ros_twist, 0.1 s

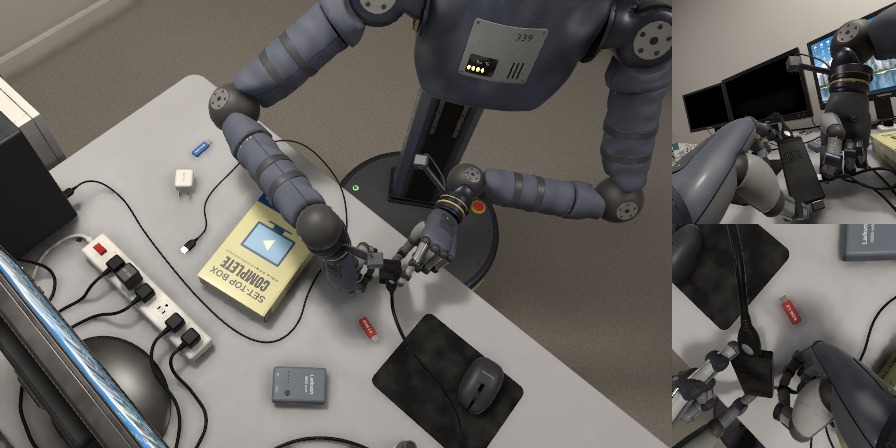R 415 -153 41, -59 54 -60, 66 -11 -74, 0, tips 17 37 106, 20 54 109, 7 45 62, -10 43 56, -22 42 50. L 430 -105 71, 60 -52 -61, -73 -6 -68, 61, tips 14 5 124, 15 -97 125, 7 -45 63, -10 -43 56, -22 -42 51. Base. Camera 880 -230 1028, -48 0 -88, -14 99 7

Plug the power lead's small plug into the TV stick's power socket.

right_twist: {linear: {x: 0.001, y: -0.006, z: 0.000}, angular: {x: -0.07, y: 0.04, z: -0.13}}
right_gripper: {position: 0.000}
right_thumb: {thumb_x: 0.000, thumb_y: 0.000, thumb_z: 0.000}
right_index: {index_x: 0.000, index_y: 0.000, index_z: 0.000}
right_middle: {middle_x: 0.000, middle_y: 0.000, middle_z: 0.000}
right_ring: {ring_x: 0.000, ring_y: 0.000, ring_z: 0.000}
right_little: {little_x: 0.000, little_y: 0.000, little_z: 0.000}
left_twist: {linear: {x: 0.000, y: 0.000, z: 0.000}, angular: {x: 0.00, y: 0.00, z: 0.00}}
left_gripper: {position: 0.046}
left_thumb: {thumb_x: 0.000, thumb_y: 0.000, thumb_z: 0.000}
left_index: {index_x: 0.000, index_y: 0.000, index_z: 0.000}
left_middle: {middle_x: 0.000, middle_y: 0.000, middle_z: 0.000}
left_ring: {ring_x: 0.000, ring_y: 0.000, ring_z: 0.000}
left_little: {little_x: 0.000, little_y: 0.000, little_z: 0.000}
cmd_vel: {linear: {x: 0.000, y: 0.000}, angular: {z: 0.00}}
